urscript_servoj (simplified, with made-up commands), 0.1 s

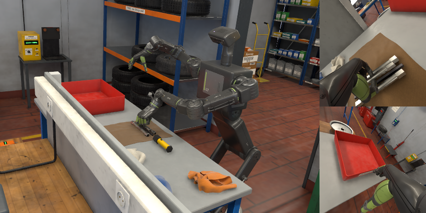R joints 68 105 -41 123 -106 95 -114, 325 -509 1134, 1 0 -100, 65 -76 0, 96, tips 15 -12 123, 21 106 124, 4 106 125, -13 107 122, -28 104 102. L joints 69 -12 -91 77 33 -88 90, 457 -176 870, 0 0 -100, -100 1 0, 2, tips 18 -33 107, 19 -55 108, 7 -45 63, -10 -43 56, -22 -42 51. Torso joints 431. Base. Camera 1355 1311 1670, -52 -77 -36, -84 53 8
right: servoj([1.1801, 1.8267, -0.7236, 2.1416, -1.8440, 1.6608, -1.9896])
right: rq_move(0)
right: set_thumb([0.015, -0.012, 0.123])
right: set_index([0.021, 0.106, 0.124])
right: set_middle([0.004, 0.106, 0.125])
right: set_ring([-0.013, 0.107, 0.122])
right: set_little([-0.028, 0.104, 0.102])
left: servoj([1.2112, -0.2040, -1.5876, 1.3394, 0.5694, -1.5293, 1.5658])
left: rq_move(250)
left: set_thumb([0.018, -0.033, 0.107])
left: set_index([0.019, -0.055, 0.108])
left: set_middle([0.007, -0.045, 0.063])
left: set_ring([-0.010, -0.043, 0.056])
left: set_little([-0.022, -0.042, 0.051])
set_torso([0.431])
set_base([0.000, 0.000, 0.0000])

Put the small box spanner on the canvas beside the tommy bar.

left: servoj([1.2031, -0.2011, -1.5927, 1.3350, 0.5624, -1.5207, 1.5675])
left: rq_move(255)
left: set_thumb([0.018, -0.035, 0.105])
left: set_index([0.020, -0.048, 0.103])
left: set_little([-0.021, -0.042, 0.051])
